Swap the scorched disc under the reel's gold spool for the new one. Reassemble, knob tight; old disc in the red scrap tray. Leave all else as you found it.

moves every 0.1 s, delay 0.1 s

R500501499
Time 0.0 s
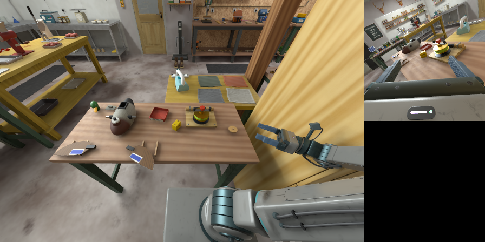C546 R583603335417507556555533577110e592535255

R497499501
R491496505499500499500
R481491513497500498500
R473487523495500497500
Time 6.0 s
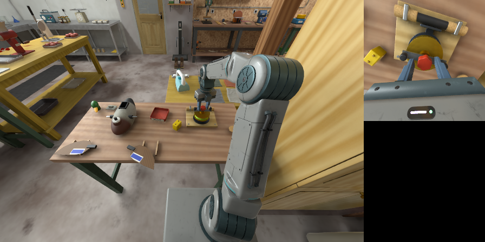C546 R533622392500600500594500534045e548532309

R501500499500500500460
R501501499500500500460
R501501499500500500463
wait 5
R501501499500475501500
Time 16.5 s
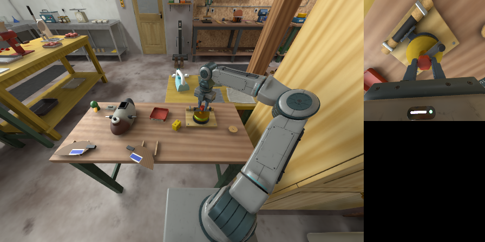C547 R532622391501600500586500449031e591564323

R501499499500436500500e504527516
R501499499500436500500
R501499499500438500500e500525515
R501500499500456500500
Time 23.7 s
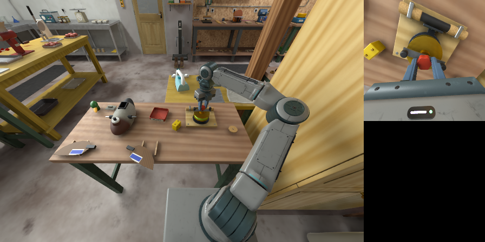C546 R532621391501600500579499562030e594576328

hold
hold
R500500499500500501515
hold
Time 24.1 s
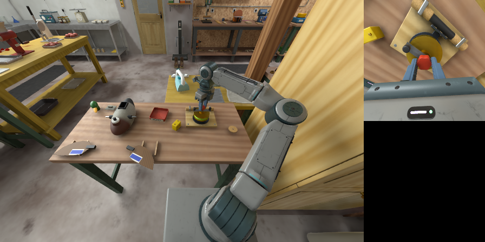C546 R532621391501600500573500568030e594576328

hold
hold
R501500498500502500500
R501500498500519500500e496501504
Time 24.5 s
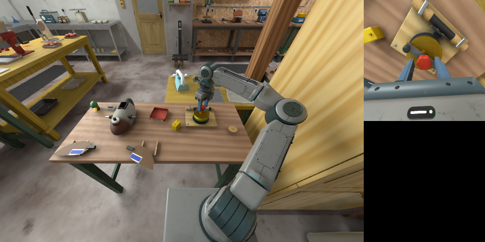C546 R532621392500600500573500569045e594576328

R500500498500542500500
R500500499500556500500e492488499
R500500499500560500500
R501500499500561500500e490486499
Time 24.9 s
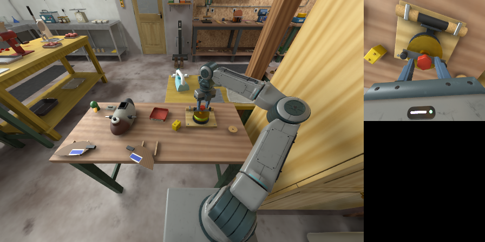C546 R532621391500600500599500517045e593570326

R501500498500561500500
R501500498500560500500
R500500499500560500500e487485499
R500500499500560500500
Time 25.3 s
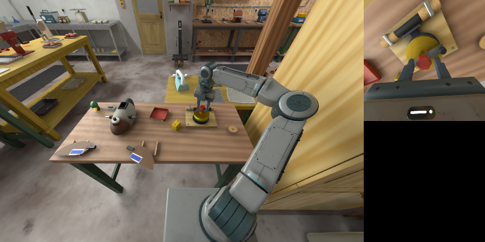C546 R532622391500600500584500445045e591563323

R500500499500560501500
R501500498500560501500e484486499
R501500498499560500500
R501500499499560500500e482488501
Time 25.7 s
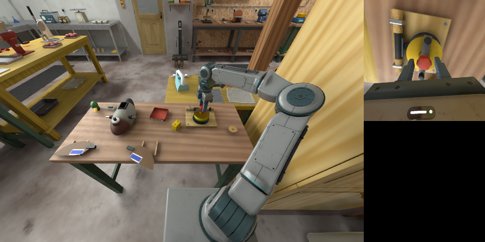C546 R532622391500600500504500400045e584553318

R500499499500560500500
R500500498500560500500e482489501
R501500499500561500500
R501501499500561501500
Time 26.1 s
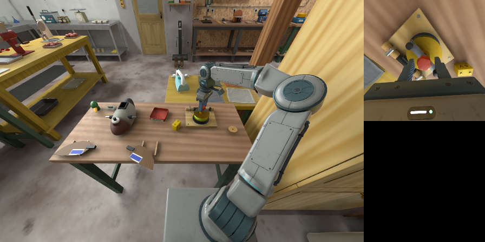C546 R532621391500600500435500424045e579547316

R500500499500560501500e481492502
R500500498500560500500
R501500499499560500500e482496505
R500500498500560500500
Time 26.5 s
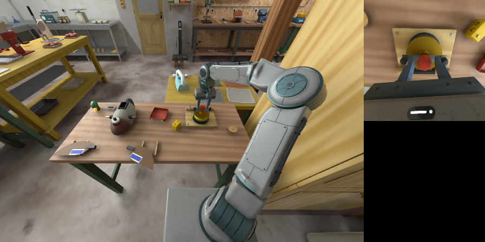C546 R532622391500600500400500510045e568540312

R501500498500560500500
R501500498500560500500e483498505
R500500499500560501500
R501501499500560501500
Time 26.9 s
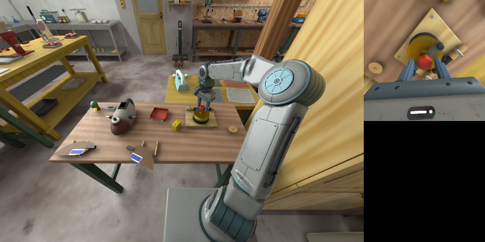C546 R532621391500600500433500574045e563536310

R501500499500560500500e486500507
R501501498500560500500
R500500498500560500500
R500500498500560500500
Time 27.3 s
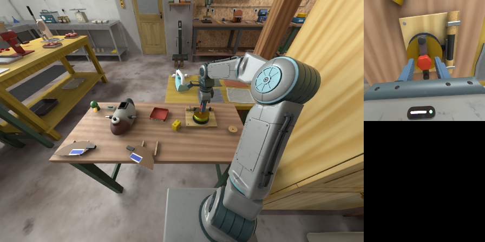C546 R532622391500600500522500598045e554533309

R500500499500559500500e489504509
R501501499500541500500
R502501499500519500500
hold
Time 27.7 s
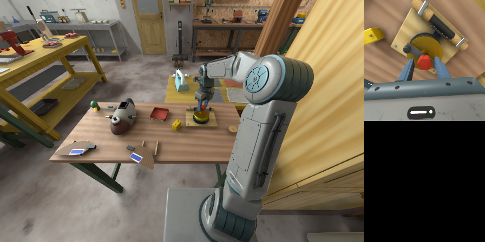C546 R532621392500600500578500562045e551533309

hold
hold
hold
R503501499
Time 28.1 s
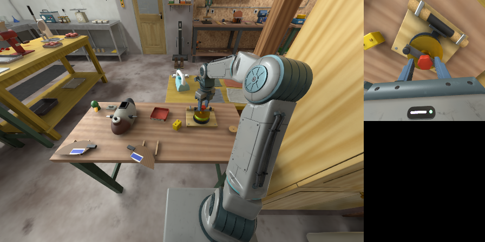C546 R533621392500600500579500561045e552533310

R503501498
R503501498
hold
hold
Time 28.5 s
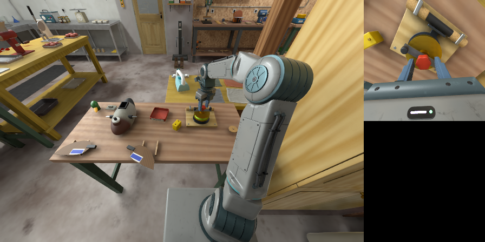C546 R533622392500600500579500561045e552533309

hold
R500500498500500500460
R500500498500500500460
R502500500501500500490
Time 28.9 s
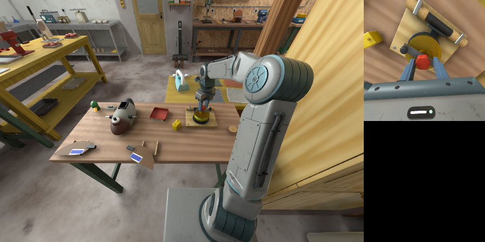C546 R532622391500600500579500561031e551533309

R502500500501500500490
R502500500500489500490
R502500500501467500500
R502500499501449500500
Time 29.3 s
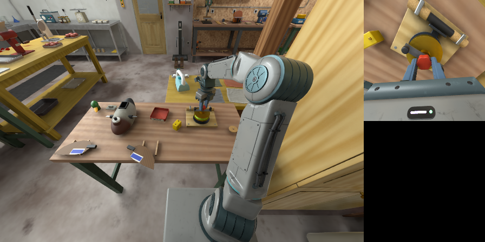C546 R533622392500600500576500565031e553533310

R502500499501441500500e515509510
R502500499501440500500
R502500499501439500500
R502500498501439500500e517510510
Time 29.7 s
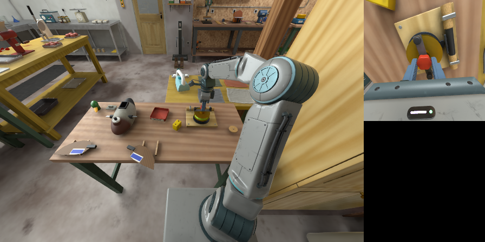C546 R533622392500600500510500600031e558534310

R501499498501440501500
R501499497501440501500
R501499497501440501500e519514511
R502499497501440501500
